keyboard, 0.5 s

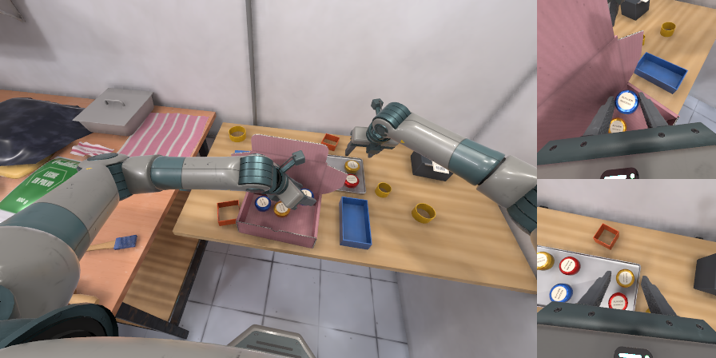R 328 602 603, 6 89 45, 99 0 -13, 70. L 110 585 409, 53 78 34, 53 0 -85, 55. Base. Head 10 51. Camera 705, 0 78 63, 100 0 0

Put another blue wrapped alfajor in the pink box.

R> d2 f55 w8 L> f66 s2 x2
